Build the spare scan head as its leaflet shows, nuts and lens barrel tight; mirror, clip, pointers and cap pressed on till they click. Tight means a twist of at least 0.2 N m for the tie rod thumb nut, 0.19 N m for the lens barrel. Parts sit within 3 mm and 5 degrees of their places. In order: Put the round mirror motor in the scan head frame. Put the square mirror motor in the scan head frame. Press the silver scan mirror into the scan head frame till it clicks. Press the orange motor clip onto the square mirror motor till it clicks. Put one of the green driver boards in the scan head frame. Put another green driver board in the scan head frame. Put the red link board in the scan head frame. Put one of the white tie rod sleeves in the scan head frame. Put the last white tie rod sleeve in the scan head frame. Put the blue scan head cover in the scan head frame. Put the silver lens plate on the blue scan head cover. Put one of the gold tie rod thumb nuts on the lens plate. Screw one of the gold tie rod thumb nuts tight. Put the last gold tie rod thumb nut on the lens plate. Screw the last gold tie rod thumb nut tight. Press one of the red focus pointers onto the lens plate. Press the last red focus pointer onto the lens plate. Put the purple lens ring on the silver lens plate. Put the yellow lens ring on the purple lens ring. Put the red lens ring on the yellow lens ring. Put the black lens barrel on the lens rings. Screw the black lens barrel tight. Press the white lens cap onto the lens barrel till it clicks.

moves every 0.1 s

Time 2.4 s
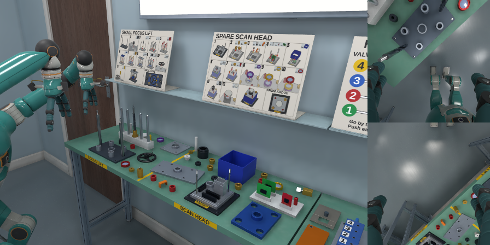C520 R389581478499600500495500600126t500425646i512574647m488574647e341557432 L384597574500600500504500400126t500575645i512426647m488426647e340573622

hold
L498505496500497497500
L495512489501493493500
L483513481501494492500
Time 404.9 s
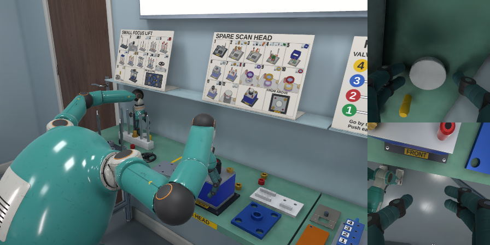C520 R514632448500600500590500456048t500467645i512532647m488532646e493596380 L439658637510599494543501590072t500545645i512456647m488456646e366598605

L502505498504500507500
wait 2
Li500499500
Lt500496500i500504500m500504500
L501501500t500495500i500505500m500505500
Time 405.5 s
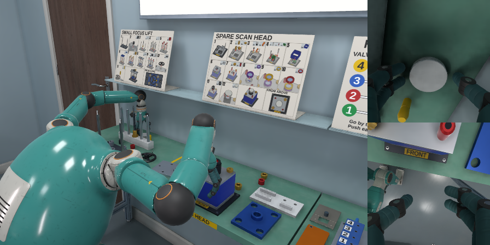C520 R514633448500600500590500457048t500467645i512532647m488532646e493596380 L439658637506600497544500590071t500545645i512457646m488456646e369598605

L502501500t500495500m500505500
Lt500495500i500505500m500505500
Lt500495500i500505500m500505500
Lt500495500i500505500m500505500
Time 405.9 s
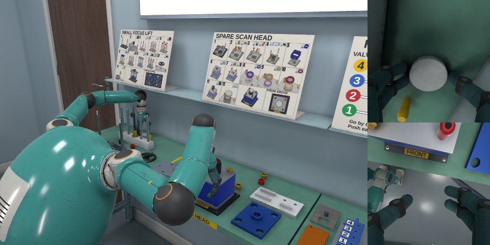C520 R514632448500600500590500456048t500467645i512532647m488532646e493596380 L439658637506600497544500590060t500538645i512459646m488463647e370598605

Lt500495500i500505500m500505500
Lt500495500i500505500m500505500
Lt500501500i500505500m500501500
Lt500501500i500505500
Li500505500
Li500505500
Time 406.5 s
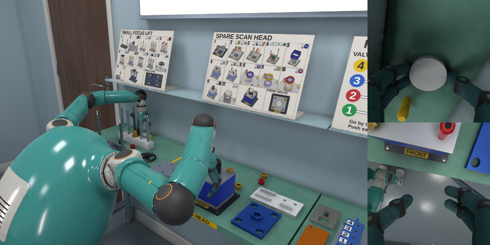C520 R514632448500600500590500456048t500467645i512532647m488532646e493596380 L439658637506600497544500590055t500536646i512464646m488465647e370598605

Li500505500
Li500505500
hold
Lt500498500i500501500m500502500
Lt500492499i500505499m500506499
Lt500487498i500509499m500509499
Lt500486497i500511498m500510498
Lt500486497i500512498m500512498
hold
Li500512498
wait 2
L493497506500501498500
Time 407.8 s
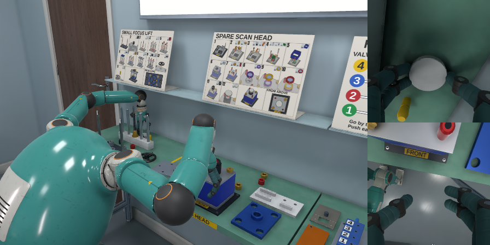C520 R514632448500600500590500456048t500467645i512532647m488532646e493596380 L439658637506600497544500590051t500534645i512466646m488467646e370598605

L484493513499503495500
L472493523499505491500
L462496531499506488500
L454497535497507486500
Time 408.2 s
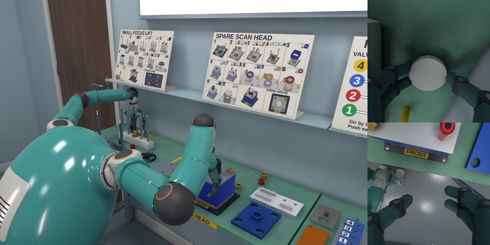C520 R514633448500600500590500456048t500467645i512532647m488532646e493596380 L429656646517598495549496587050t500534645i512466646m488467647e359599605

L450497534493507485500
L449496522486505484500
L452492506480503484500
L458479489484498483500
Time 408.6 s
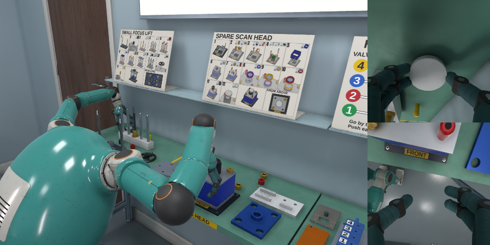C520 R514632448500600500590500456048t500467645i512532647m488532646e493596380 L408654655538589474555501584050t500534645i512466646m488467647e350604604

L466466476493491483500
L472455470500486489500
L479449469504486496500
L483448471501491506500
